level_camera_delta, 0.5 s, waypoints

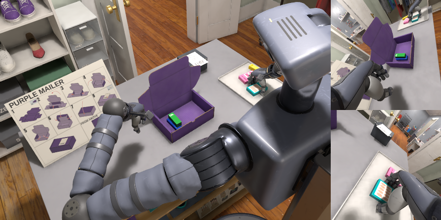R 358 969 1021, 0 100 0, -48 0 88, 61, tips 15 8 125, 21 84 125, 4 85 126, -13 86 122, -26 83 111. L -165 814 693, 0 100 0, -25 0 -97, 29, tips 15 -25 125, 21 -69 125, 4 -68 125, -12 -69 122, -28 -71 110. Base. Camera 988, -6 73 68, 100 8 0

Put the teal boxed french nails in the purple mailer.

R500500500500500500489t500502500i501496500m500491500r500490500l499508498 L500500500500500500501t500500500i500500500m500500500r500500500 B500500500
